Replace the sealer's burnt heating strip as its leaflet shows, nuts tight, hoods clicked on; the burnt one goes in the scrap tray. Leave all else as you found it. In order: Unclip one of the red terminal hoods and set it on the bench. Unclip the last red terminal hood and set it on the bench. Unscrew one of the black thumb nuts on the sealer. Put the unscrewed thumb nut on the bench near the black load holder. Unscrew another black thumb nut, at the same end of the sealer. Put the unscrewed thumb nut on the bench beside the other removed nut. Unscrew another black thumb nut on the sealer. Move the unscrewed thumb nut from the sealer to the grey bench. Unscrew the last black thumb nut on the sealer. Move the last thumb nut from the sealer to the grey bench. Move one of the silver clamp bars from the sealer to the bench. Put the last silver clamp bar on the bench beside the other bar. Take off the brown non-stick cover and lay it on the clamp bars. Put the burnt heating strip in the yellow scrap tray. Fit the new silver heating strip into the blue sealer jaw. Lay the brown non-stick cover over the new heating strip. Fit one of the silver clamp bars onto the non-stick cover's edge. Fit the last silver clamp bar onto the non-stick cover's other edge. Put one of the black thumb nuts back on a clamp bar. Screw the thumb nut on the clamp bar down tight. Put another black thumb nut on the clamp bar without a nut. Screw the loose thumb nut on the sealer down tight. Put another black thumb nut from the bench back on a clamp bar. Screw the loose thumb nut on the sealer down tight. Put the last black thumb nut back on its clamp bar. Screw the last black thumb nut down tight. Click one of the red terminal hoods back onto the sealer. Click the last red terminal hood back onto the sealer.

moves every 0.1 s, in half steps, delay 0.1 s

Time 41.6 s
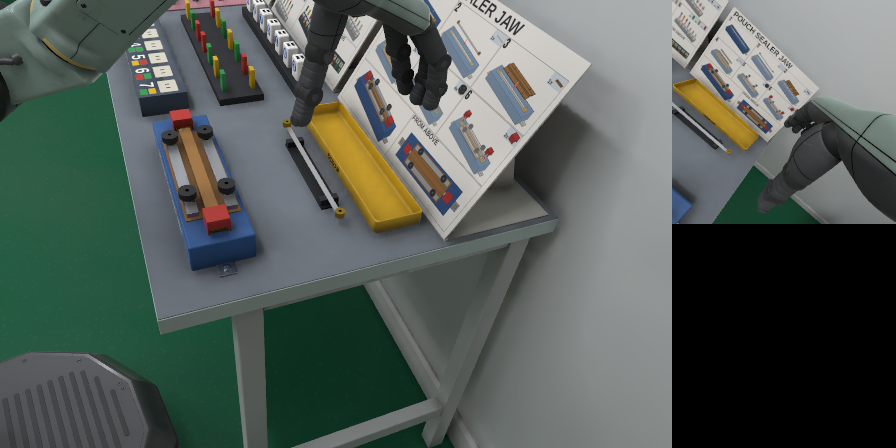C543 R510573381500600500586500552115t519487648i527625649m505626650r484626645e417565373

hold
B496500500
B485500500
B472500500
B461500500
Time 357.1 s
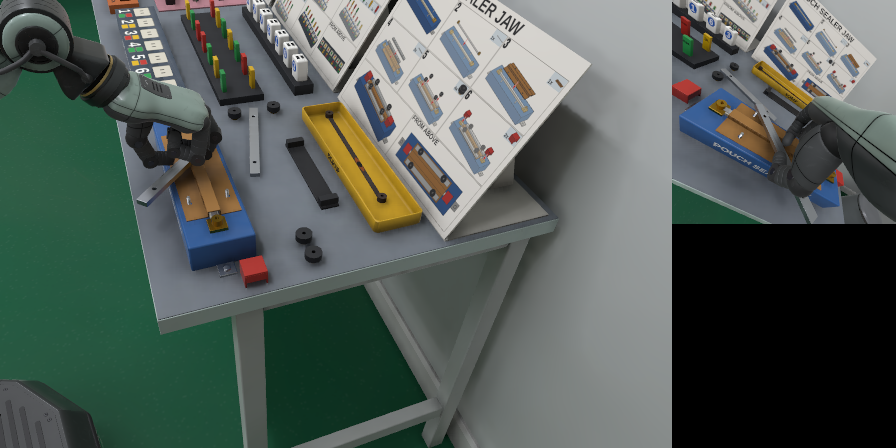C543 R451622412504600504593495535007t527538629i523574634m508554576r486551567e349595361

R510502505500486500500
R510500505501486502500
R510500505501486502500
R509502503500486500500
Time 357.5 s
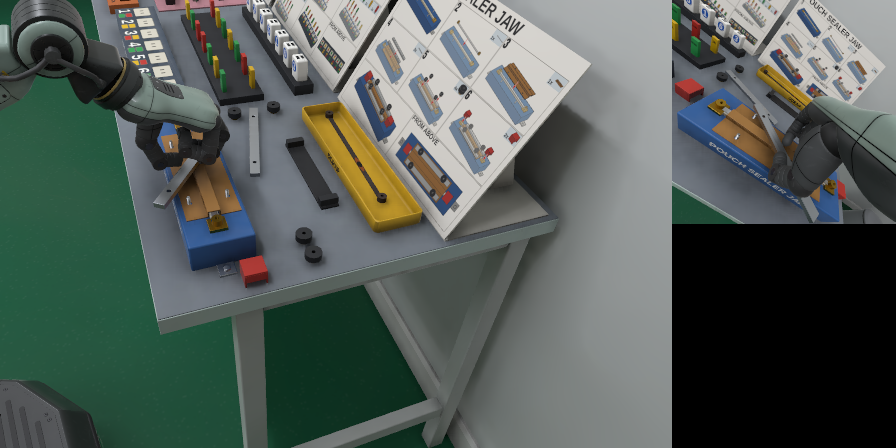C543 R454622412503600504590495543007t526538630i523574634m508554576r486551567e352594362

R504502502500490500500
hold
hold
Rt497504498i502492496
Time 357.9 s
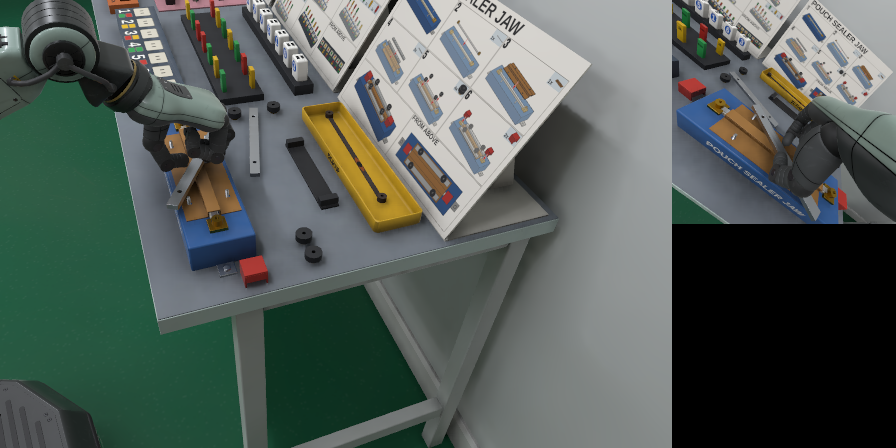C543 R456622412503600504588495548007t526538630i523574634m508554576r486551567e354594363

Rt499500500i500499500
Rt500499500i500501500
Rt500499500
Rt500499500i500502500
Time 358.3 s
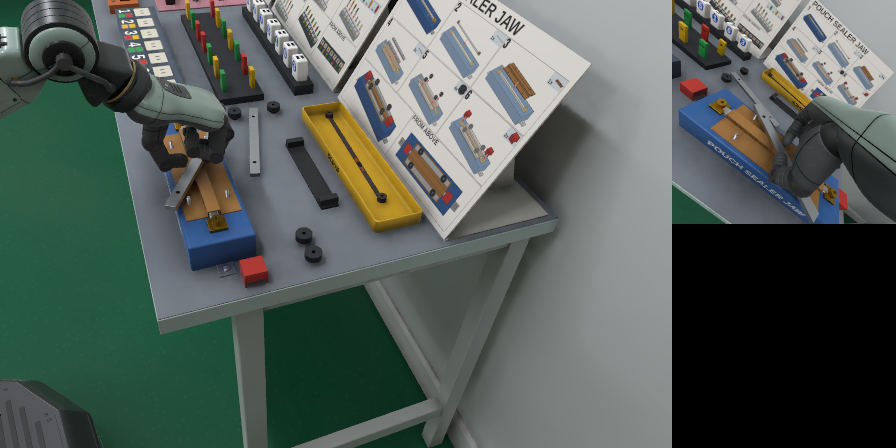C543 R456622413503600504587495548008t525537630i523574634m508554576r486551567e354594362

Rt500498500i500502500
Rt499495500i499505499m500499502r500499502
Rt498496499i499505498m500499507r500498506
Rt498499499i500502497m500498509r500498509
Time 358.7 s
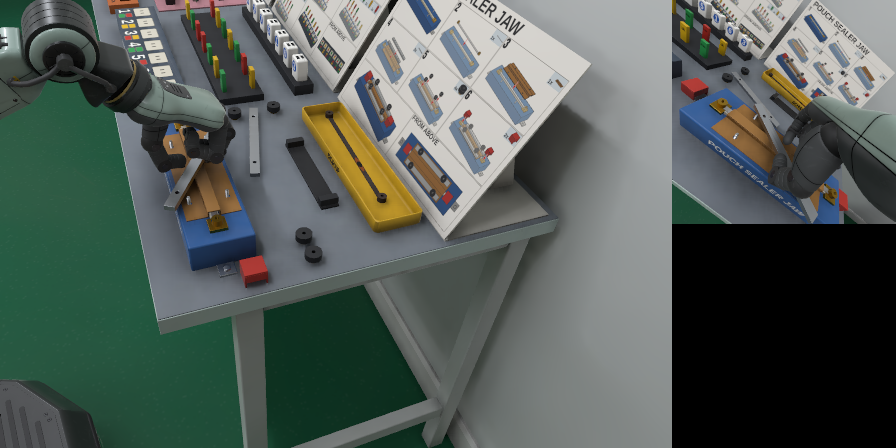C543 R456622413503600504587495549012t525534630i523578633m508553577r487551568e354594362

Rt498501499m500499509r500498508
R501500502500514500500m500500507r500499506
R501500502499538498500t499501500
R499500503497552499500r500500502
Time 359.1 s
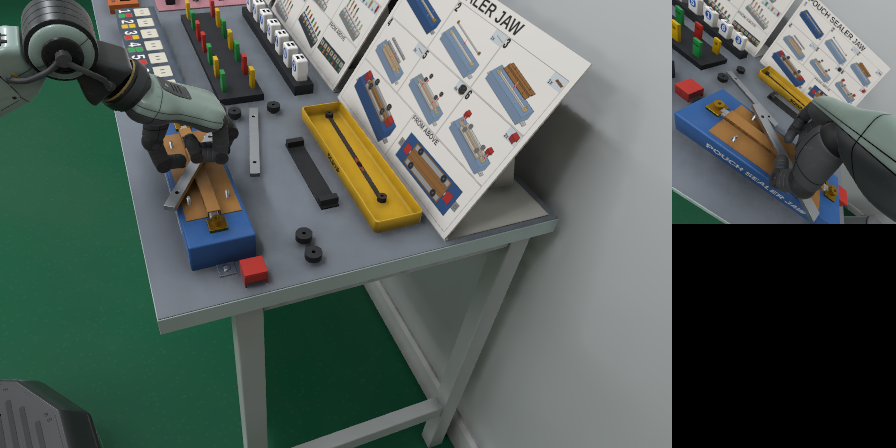C543 R456623413503600504591495541012t523534629i523579631m508552588r487548578e353594363

R498500504497558499500i500499500
R498500504499558498500m500500501r500500501
R499500503497558499500
R501500502497544499500
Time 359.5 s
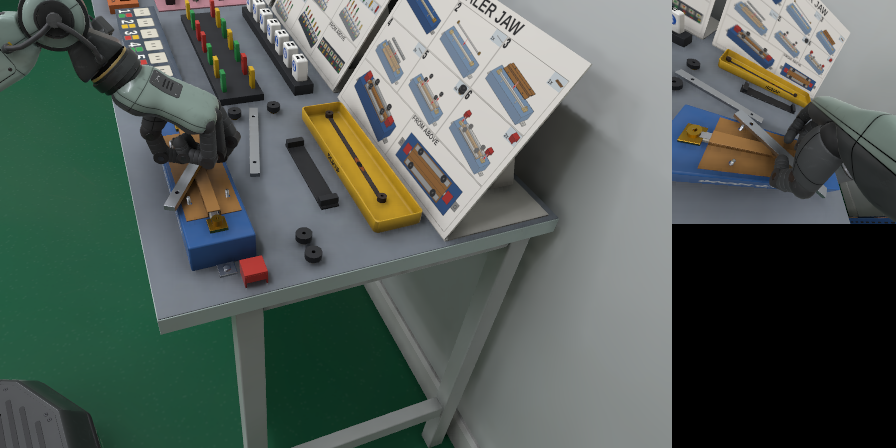C543 R455623413505600501600495498011t522534629i523578631m508552589r487548579e353594364

R501500502497520499500
hold
hold
R498502501500502500500
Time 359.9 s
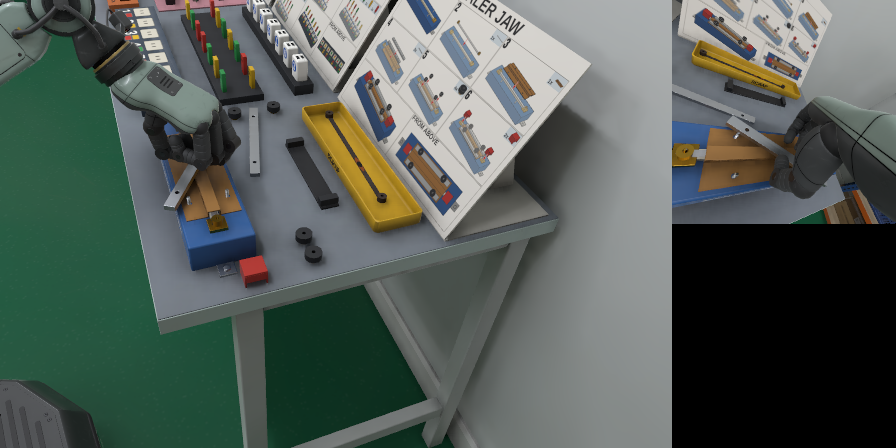C543 R456623413505600499598495483011t522535629i523578631m508552590r487548580e356594367

R497506502500504500500
R498510501
R500510500
R499506498
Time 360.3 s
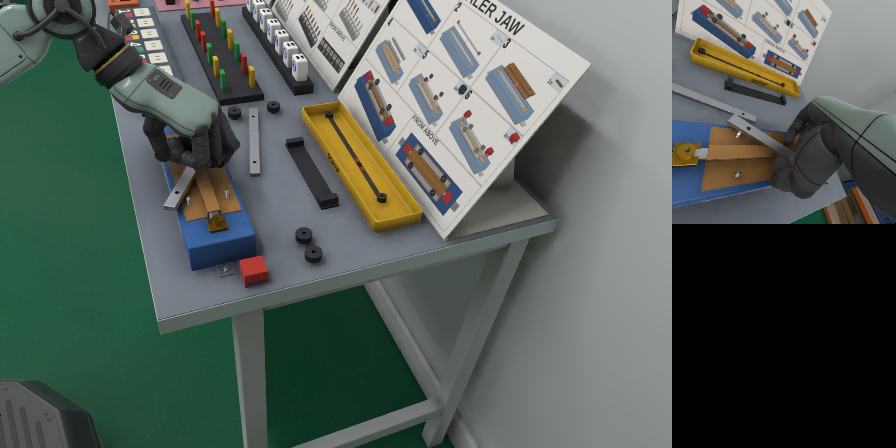C543 R455624413505600499598495482011t522535629i523578631m508552590r487548580e356594367

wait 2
Rt500501500i500498500
Rt500504500i501495500
hold
Rt500504500i501495500
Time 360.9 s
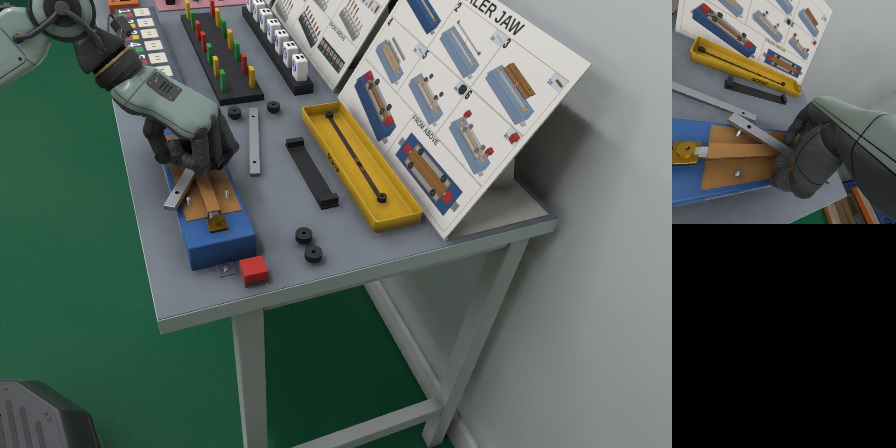C543 R455625413505600499598495482009t523536629i523576631m508552590r487548580e355594366

Ri501495500
Ri500495500
Rt500497500i500499500
Rt500501498i500497498m500500499r500500499
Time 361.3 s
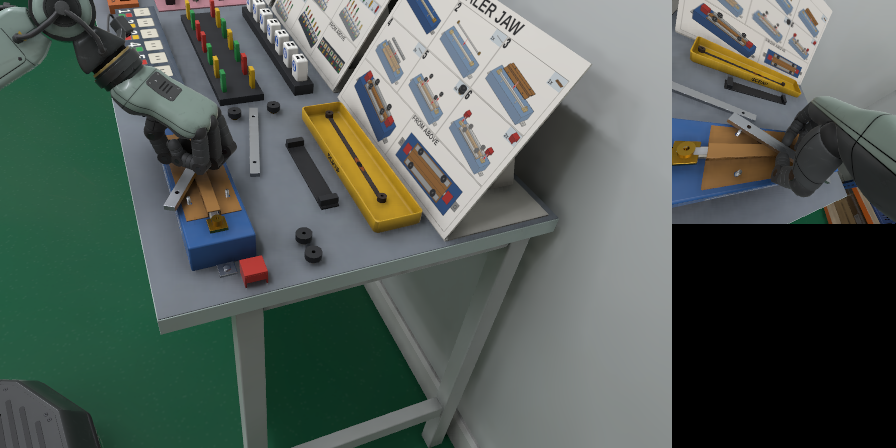C543 R455625413505600499598495482004t523539629i525571631m508552590r487548580e355594366

Rt500505497i501495497m500499496r500500496
Rt500508496i501493496
Rm500500496r500500496
Rt501508497i502492496m500500496r500500497
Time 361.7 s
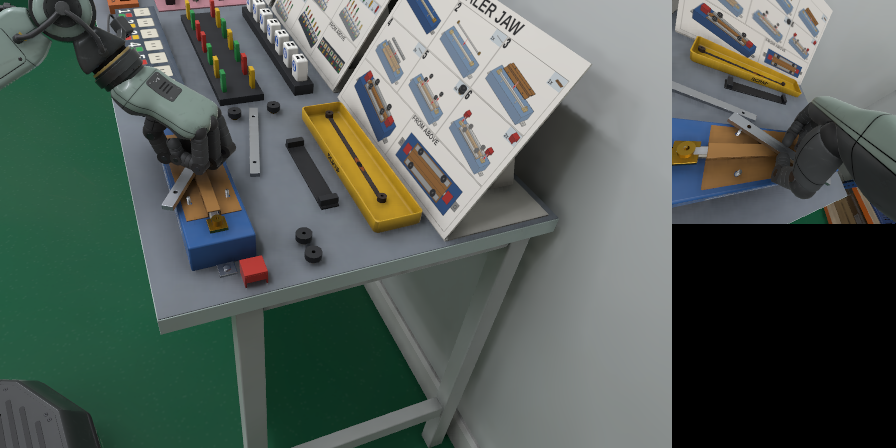C543 R455625413505600499598495482002t522539628i524569630m508551586r487548576e355594366

Rm500500496r500500497
Rm500500496r500501497
Rm500500496r500501497
Rt500508497m500500496r500501497
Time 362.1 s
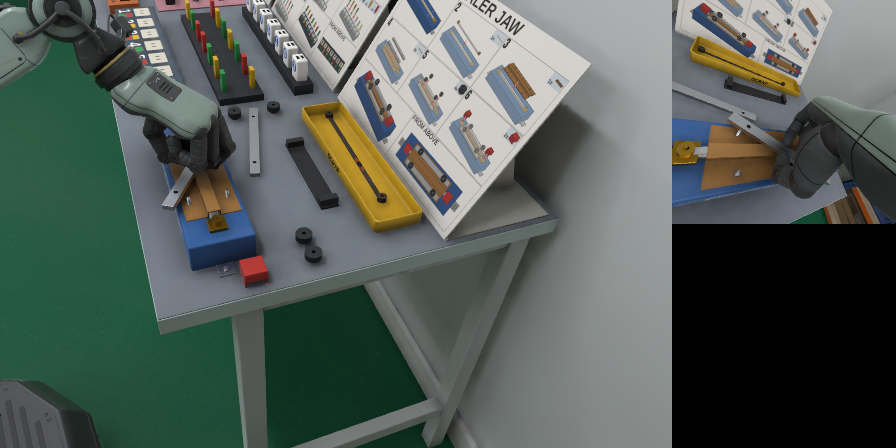C543 R455625413505600499598495482002t523539628i525569630m508552582r487549573e355594366

R500496500
R500492500m500501498r500501497
R500490500
R500490500
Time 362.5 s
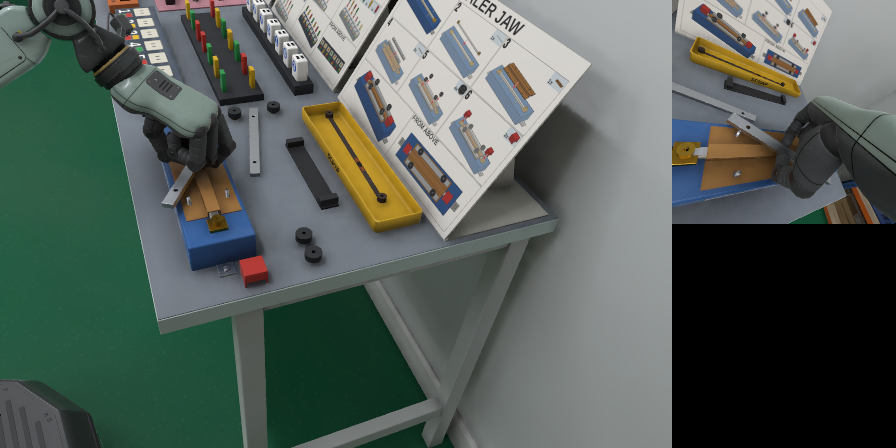C543 R455624413505600499598495481002t523539628i525569630m508552578r487550569e355594366

R500486500i501491496m500502498r500502499
R500482500
R500486500
hold
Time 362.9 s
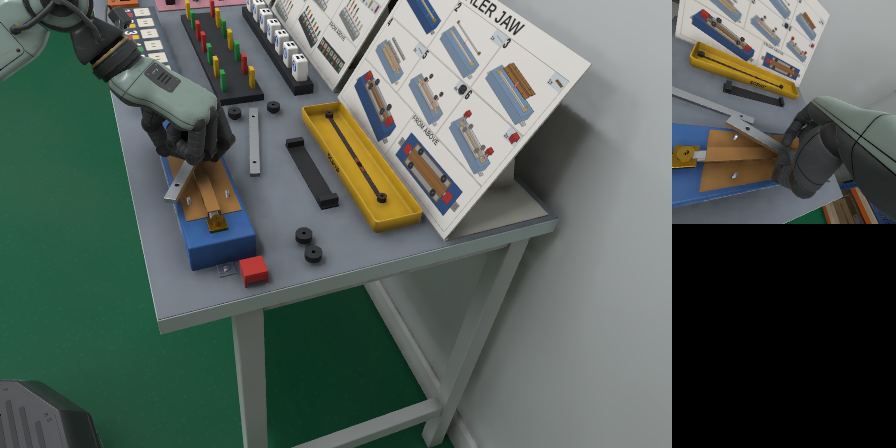C543 R455621413505600499598495482003t522539628i525569631m508554576r487552567e356594367

hold
hold
R491500497500480500500
R484500494502460499500
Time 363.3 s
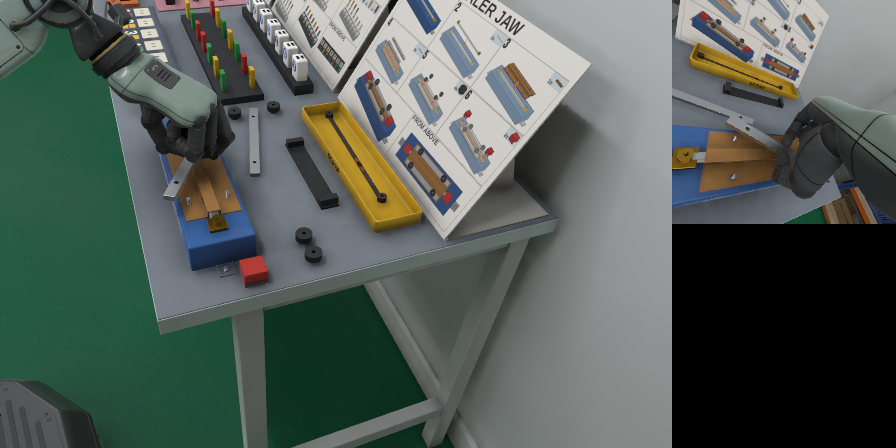C543 R455620413505600499599495484003t522539628i525569631m508554575r487552567e356594367

R483500492502452499500
R484500494502452499500
R485506495502458499500
R488510496502466499500
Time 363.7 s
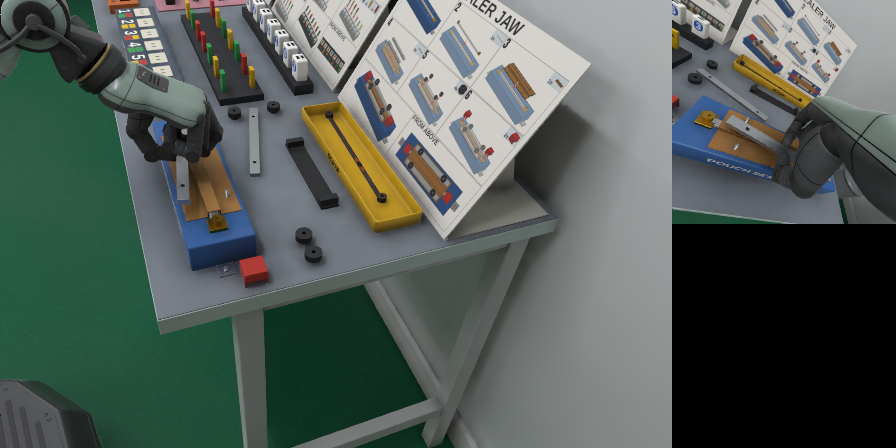C543 R451621412506600502598494519003t522539628i525569631m508554575r487552567e350595362

R493506497503480501500
hold
hold
hold
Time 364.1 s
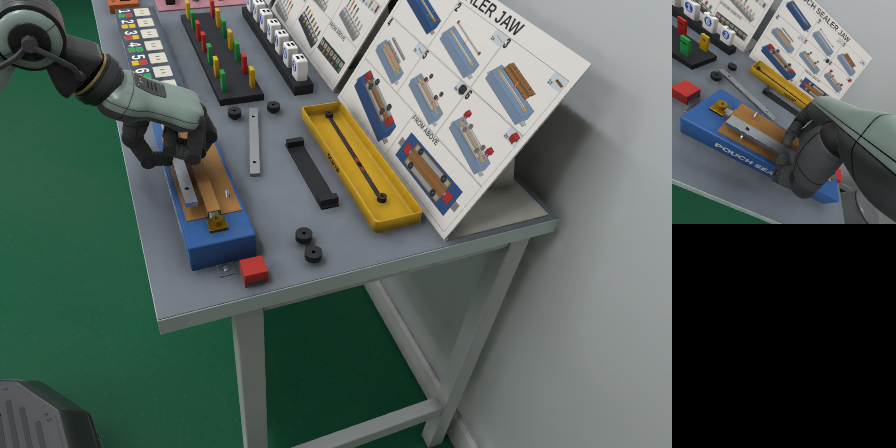C543 R450622412505600503595494532003t522539628i525569631m508554575r487552567e347595360

R500506500
R500512500501500497500t502508497
R499514498
R499512498
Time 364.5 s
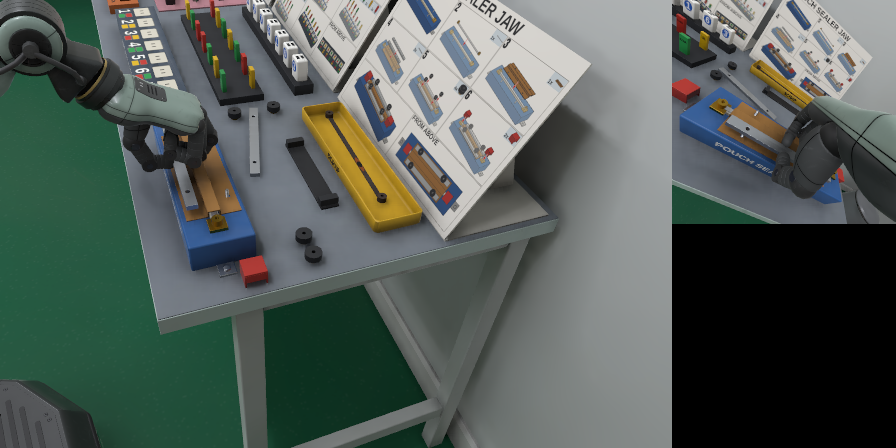C543 R450624412506600504595493531003t522539629i525569631m508554575r487552567e346595360

R500506500
hold
hold
R500500500503500493500
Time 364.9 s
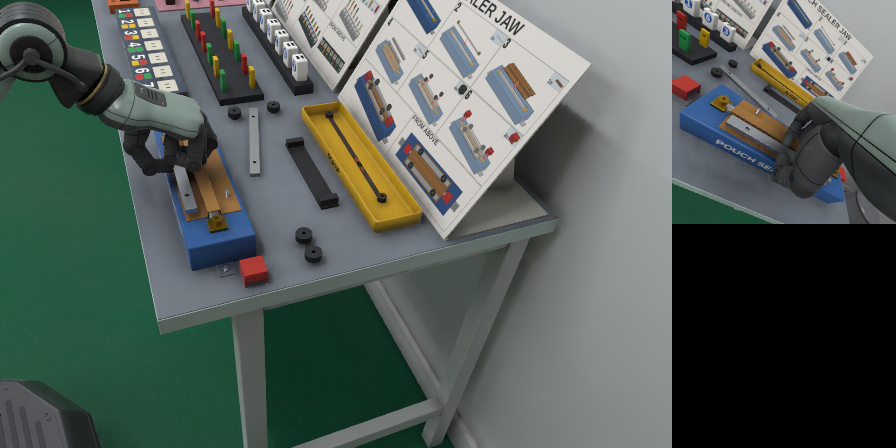C543 R450625412506600504595493531003t522539629i525569631m508554575r487552567e345595359

R500502500505500490500
R497502499506500487500
R497502499507498486500
R497504499507498486500
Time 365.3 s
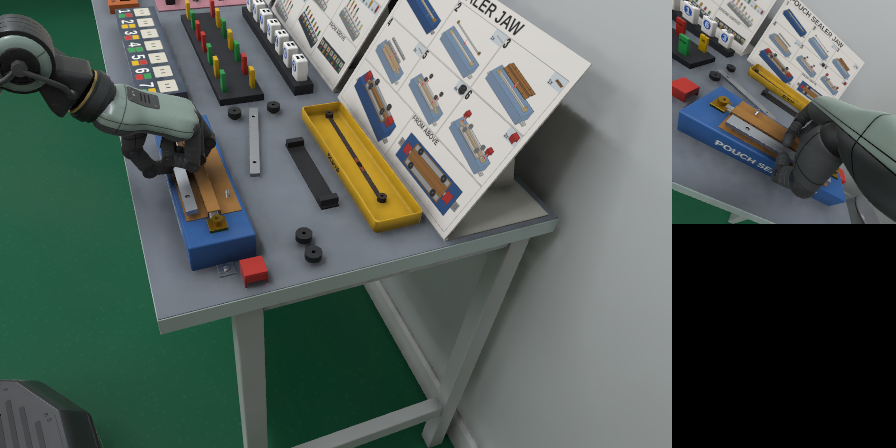C543 R450625412515599507594484531003t523539629i525569631m508554575r487552567e341594357

R499504498507500488500t502506498i501494497
R500502500505500492500t500502499i500498499
R500502500t500499500i500501500
hold
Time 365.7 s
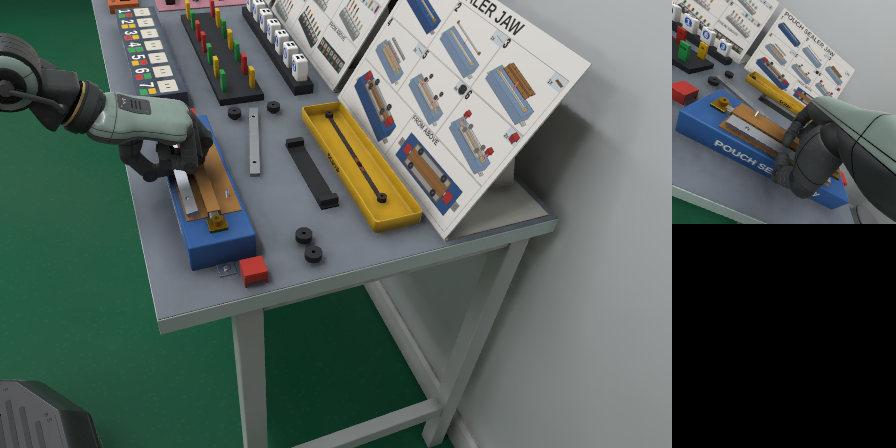C543 R450626412522597511592476531004t523539629i525569631m508554575r487552567e336594355

Rt500499500i500502500
R500500500t500498500
Rt500496500i500504500
Ri499505500
Rt500498500i499505500
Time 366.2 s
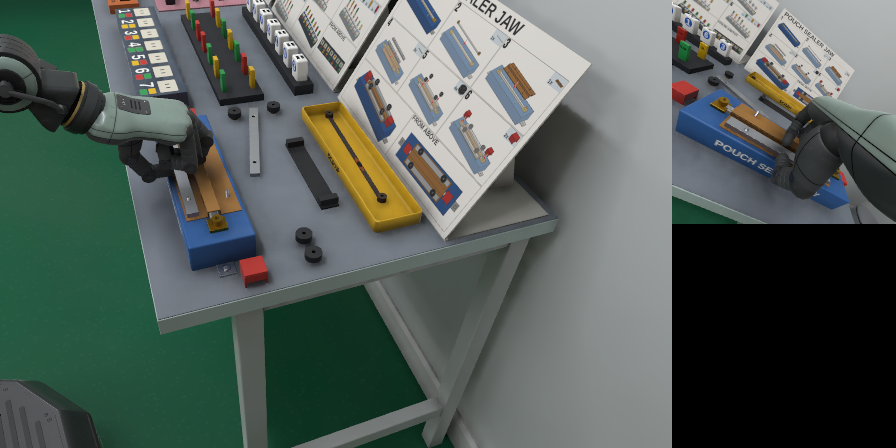C543 R450626412522597511592476531007t523536629i525571630m508554575r487552567e336594355

Rt500501500i500502500
Rt500501500
hold
hold
R501480502i500499500
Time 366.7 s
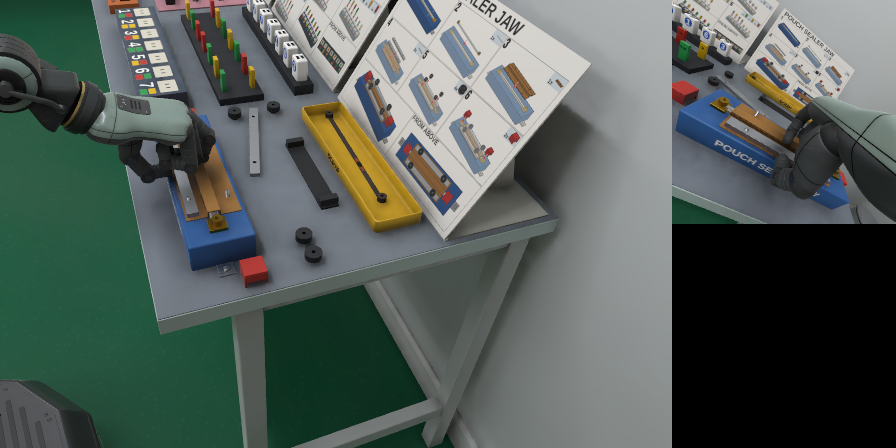C543 R450626412522597511592476531010t523536629i525575630m508554575r487552567e336594355

R505462511498502501500t500498500i499503500m500499503r500499503
R523470542496508505500t500499500m500499507r500498506
R541488574497512509500m500500508r500499506
R550498587495514510500m500500507r500499507
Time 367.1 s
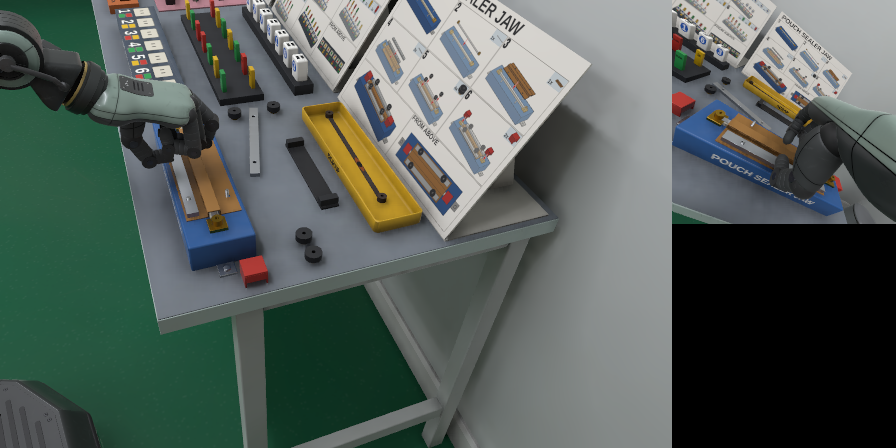C543 R452620416521597510593477529011t523534629i524577630m508553578r487551570e342594357

R551500589493514512500m500500506r500499506
R548498588496514512500m500499505r500498505
R547498586498516511500m499499504
R546504585497514509500r500499502
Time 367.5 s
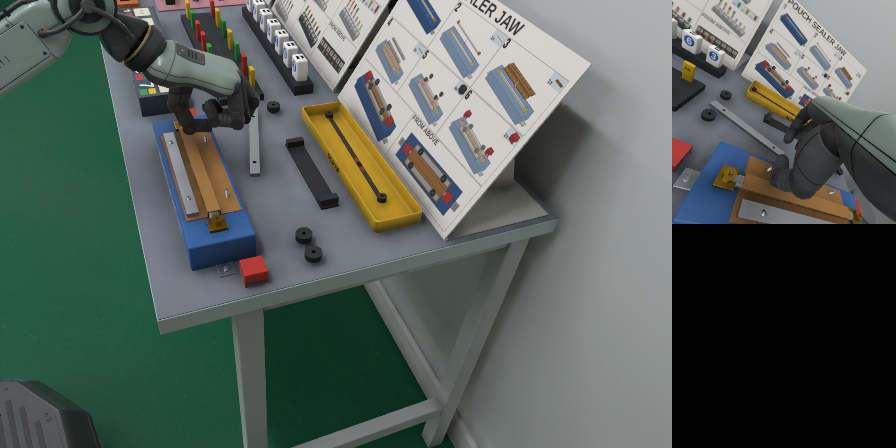C543 R463620435512599504597487519012t522535629i524578630m508553587r487549578e363593372

R544514579497512509500m500500501
R528532551497508507500
R511542521499504503500
R501530504
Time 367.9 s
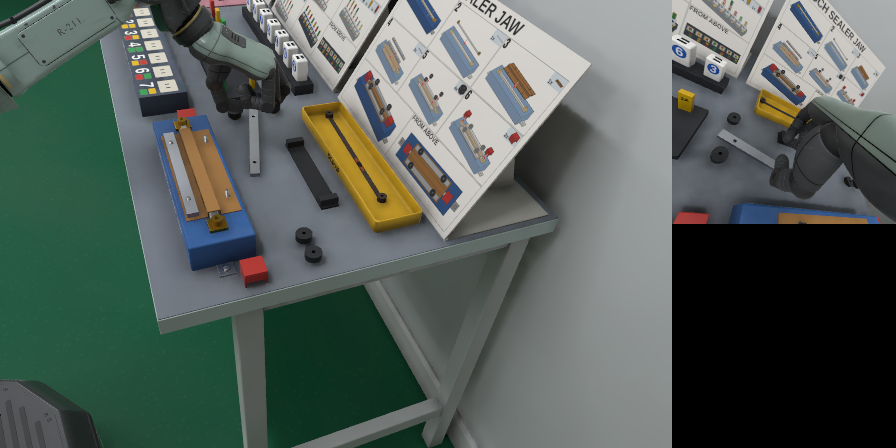C543 R472624451505600500599495510011t523535629i524578630m508553589r487548580e377586387

hold
R499502498
hold
hold
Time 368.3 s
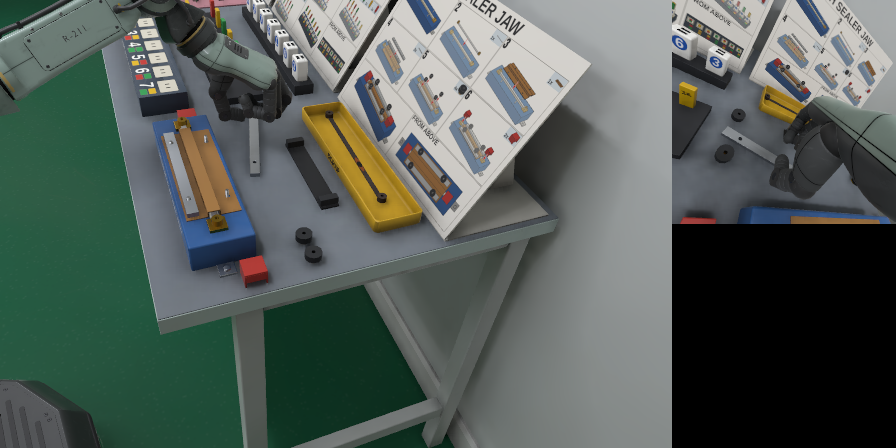C543 R472628452505600500599495509011t523535629i524578630m508553589r487548580e377586387

hold
R500522500
R502542499
R502544499
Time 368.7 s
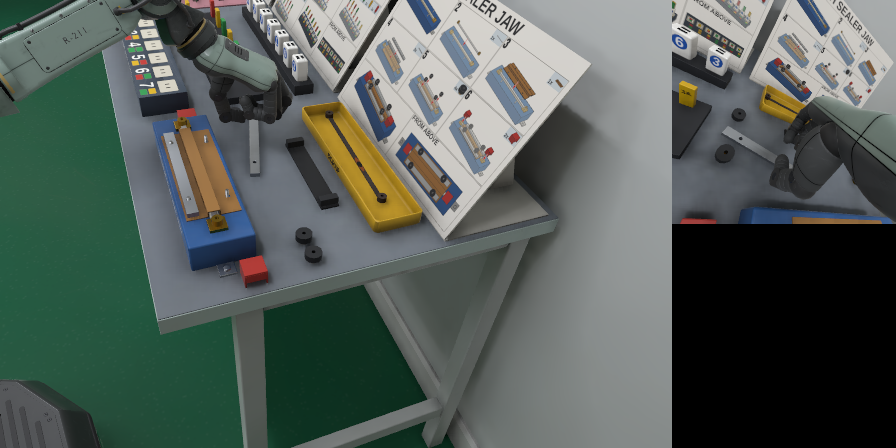C543 R472630452505600500599495509011t523535629i524578630m508553589r487548580e377586387

R500534500
R500524500
R500514500
R500508500
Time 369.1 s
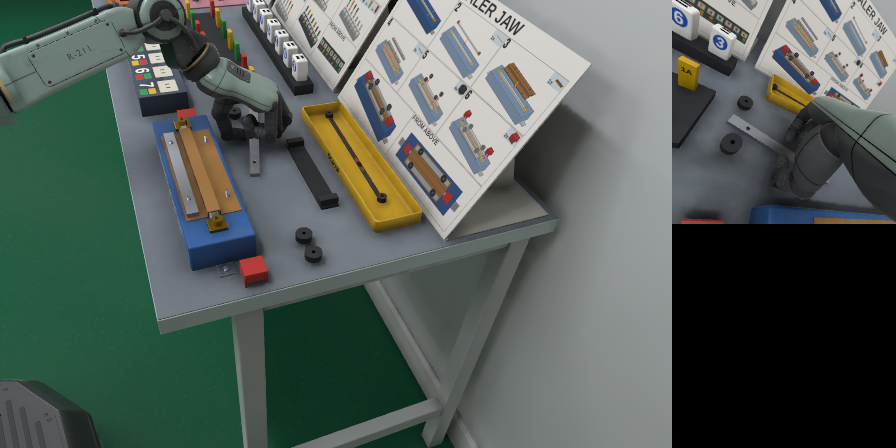C543 R472638452505600500599495509011t523535629i524578630m508553589r487548580e376586387

hold
hold
Rt500501500i500498500
Rt500505500i500495500
hold
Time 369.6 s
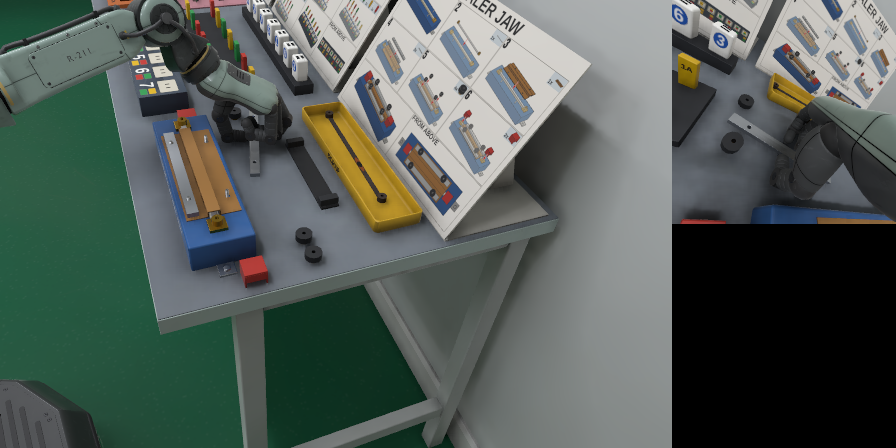C543 R472639452505600500599495509011t522535628i524578630m508553589r487548580e376586387

Rt500504501i500495500
Ri501495501
Rt500496500
Rt500498500i500499500
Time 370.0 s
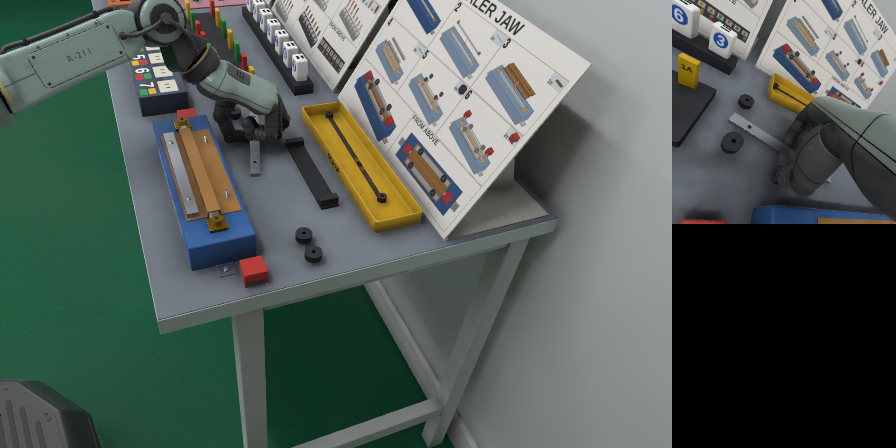C543 R472639452505600501599495509004t522539629i524571631m508553589r487548580e376587387

Rt500502498i500497497m500500498r500500498
Rt501506498i501495497m500500496r500500496
Rt501507498i501494497
Rt501507498i501493497m500500496r500500496
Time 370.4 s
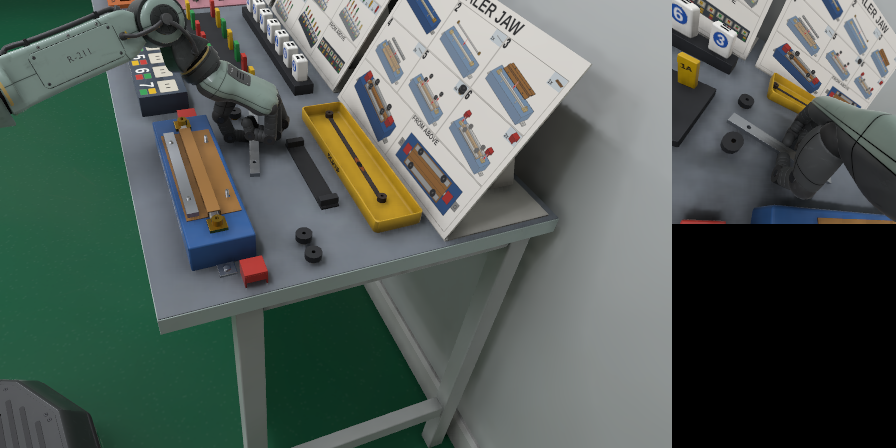C543 R472639452505600500599495509003t522539627i525570630m508553586r487548577e376587387

Rm500500496r500500497
Ri501493497m500500496r500500497
Rm500500496r500501497
Rt501507498m500500496r500501497
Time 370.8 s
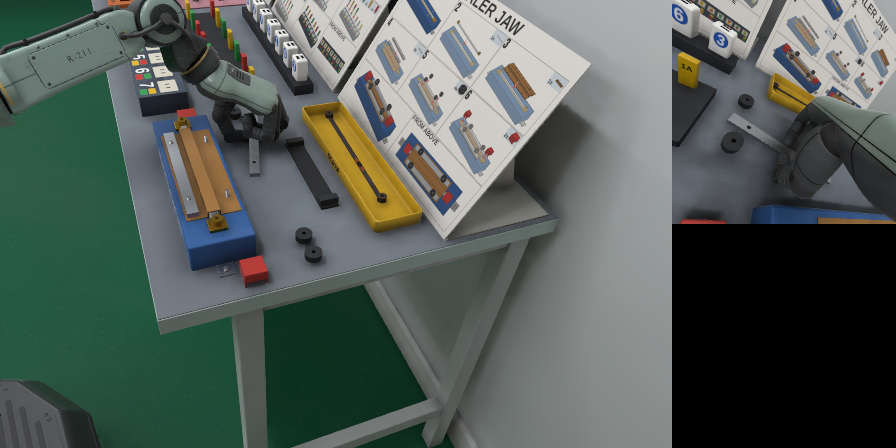C543 R472639452505600500599495509003t522539628i524569630m508553582r487548573e376587387

hold
R500496500m500500497r500501497
R500492500
R500486500m500501498r500501498
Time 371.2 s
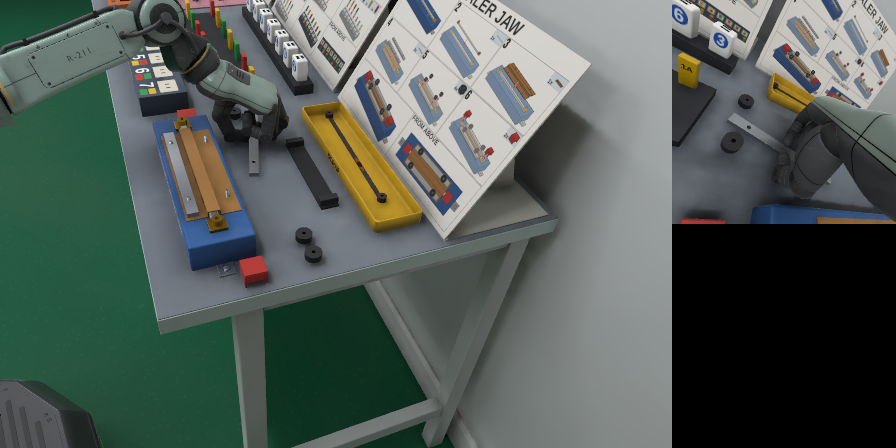C543 R472638452505600500599495509003t522539628i524569630m508553578r487550570e376587387

R500480500r500501498
R500476500
R500474500
R500484500
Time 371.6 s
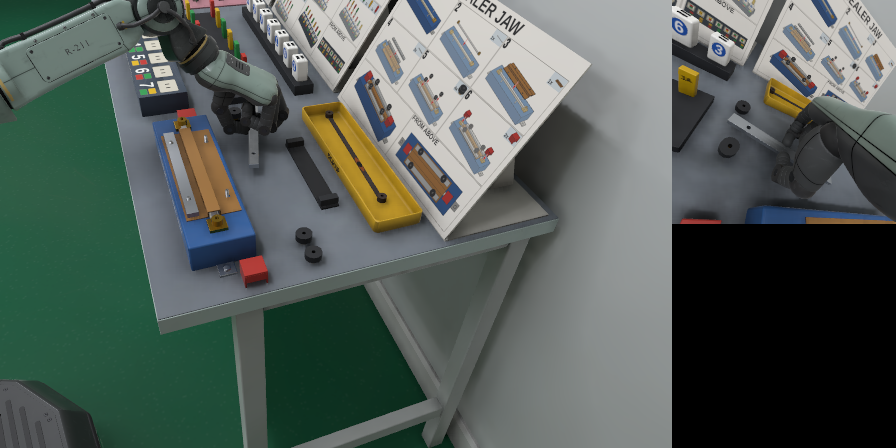C543 R472634452505600501599495509003t522539628i524569630m508554576r487551567e376586387

R500494500
hold
hold
R500480500
R501460497
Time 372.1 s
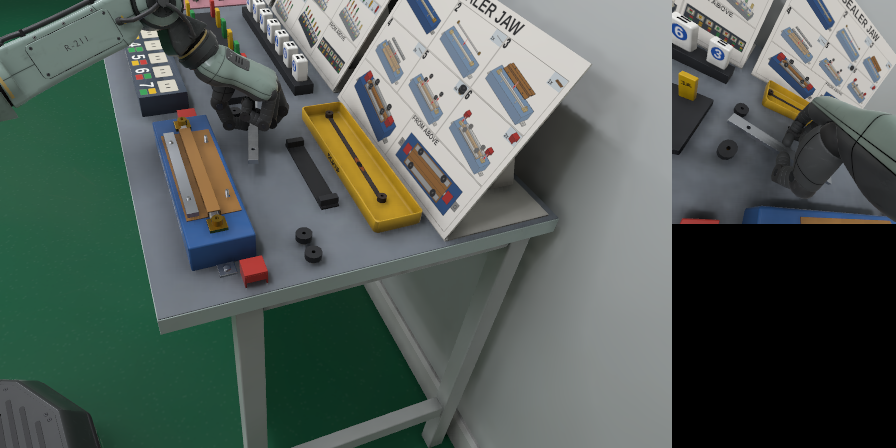C543 R472632452505600500599495509003t522539628i524569630m508554576r487551567e376586387

R496442483500498500500
R489438464501492502500
R482458440501486502500
R478484419499482503500
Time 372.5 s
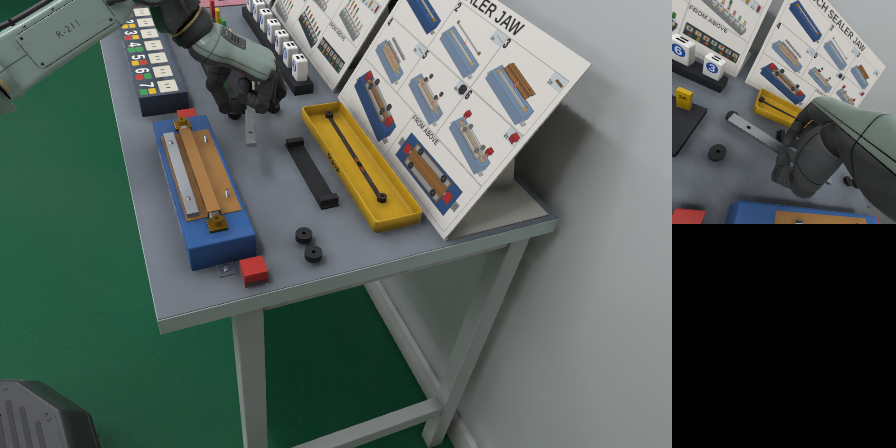C543 R471621448505600501599495512003t522539628i524569630m508554576r487551567e376587385

R475498411499480503500
R477500410499480503500
R478502414501482504500
R479504423501484504500
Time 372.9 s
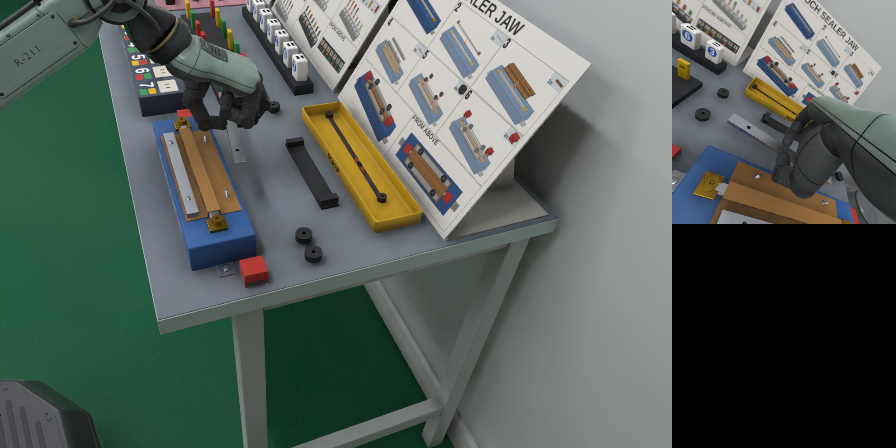C543 R466619429504600502596496526003t522539628i524569630m508554576r487551567e367592373

R485512448499488503500
R491520472
R498514489
R501506497500500500500
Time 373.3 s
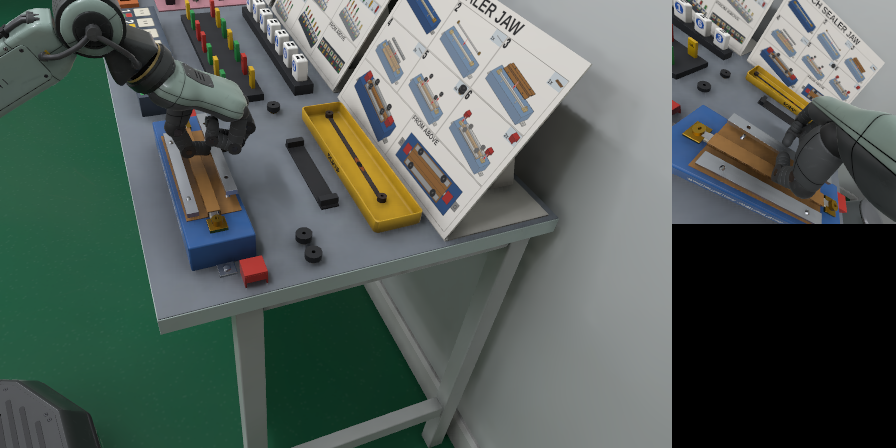C543 R462621417502600503594497535003t522539628i524569630m508554576r487551567e361593367

hold
hold
R498504501
R498510501
